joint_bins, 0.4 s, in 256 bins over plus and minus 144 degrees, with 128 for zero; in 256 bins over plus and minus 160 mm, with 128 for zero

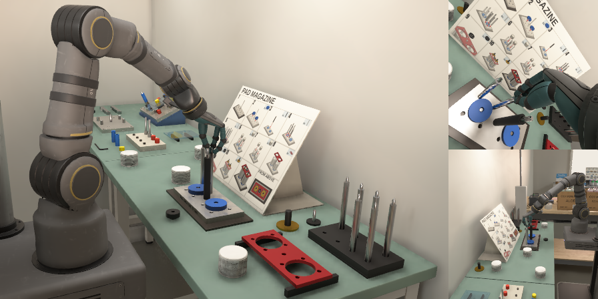R joints -27 5 8 114 -39 35 62, 453 208 996, 1 0 -100, 100 0 1, 0, tips 13 33 104, 20 43 105, 5 47 105. Torso joints 525. Base. Camera -48 -817 1340, 45 85 -29, 89 -46 3

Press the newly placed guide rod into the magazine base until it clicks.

128 129 128 129 127 127 130 0 128 128 128 128 127 128 128 129 128 128 128 128 128
